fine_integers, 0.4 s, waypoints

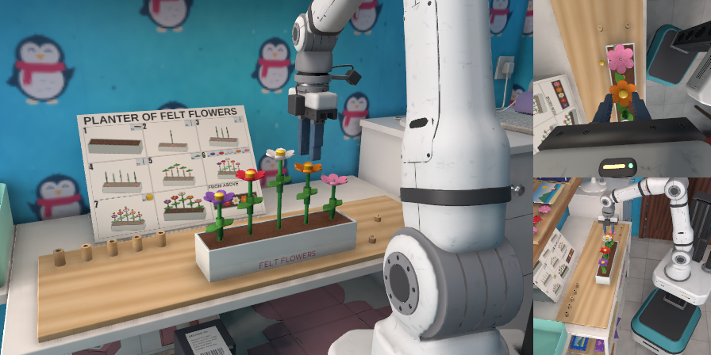R 163 -436 229, 0 0 -100, -41 91 0, 34. Base. Camera 269 420 454, -2 -95 -31, -100 2 1
16254,-43646,22912,6558,-30717,57,3429,0,0,0

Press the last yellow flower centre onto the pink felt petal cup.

16262,-48098,23551,2743,-31021,76,3429,-3,-4,3
